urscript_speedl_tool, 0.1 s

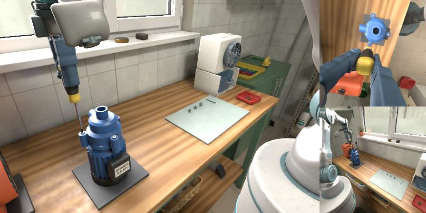R -199 173 409, 0 100 1, 62 1 -78, 28. Base. Camera 539, 2 50 86, 100 -3 0

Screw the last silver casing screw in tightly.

speedl(in_tool([-0.011, -0.003, 0.001, 0.00, -0.02, 0.71]), a=5)
rq_move(255)
set_base([0.000, 0.000, 0.00])
